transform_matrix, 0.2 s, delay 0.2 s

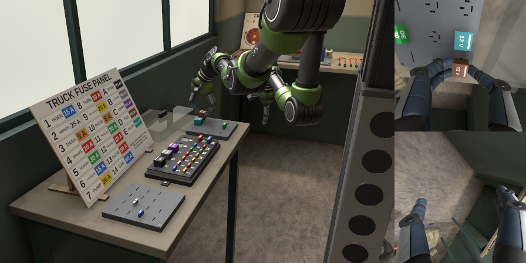R 299 -581 1, 34 -52 -78, 55 -57 61, 126, tips 0 -75 146, 12 74 147, -12 74 147. L 481 -330 52, -4 0 -100, 100 -1 -4, 22, tips 0 20 144, 12 -19 146, -12 -20 146. Base. Camera 12 938 572, 33 -85 -41, -93 -36 0
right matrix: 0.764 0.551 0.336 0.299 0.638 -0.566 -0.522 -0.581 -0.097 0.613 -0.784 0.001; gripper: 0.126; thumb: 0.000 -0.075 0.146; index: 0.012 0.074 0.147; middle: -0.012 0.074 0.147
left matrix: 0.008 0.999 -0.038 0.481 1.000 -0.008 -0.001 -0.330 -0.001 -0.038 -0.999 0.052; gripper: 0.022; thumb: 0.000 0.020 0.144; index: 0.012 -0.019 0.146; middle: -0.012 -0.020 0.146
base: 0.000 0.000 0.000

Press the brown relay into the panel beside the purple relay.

right matrix: 0.764 0.551 0.336 0.299 0.638 -0.566 -0.523 -0.581 -0.098 0.614 -0.783 0.001
left matrix: 0.008 0.999 -0.039 0.479 1.000 -0.008 0.000 -0.300 0.000 -0.039 -0.999 0.082; gripper: 0.007; thumb: 0.000 -0.002 0.134; index: 0.012 -0.001 0.139; middle: -0.012 -0.002 0.139
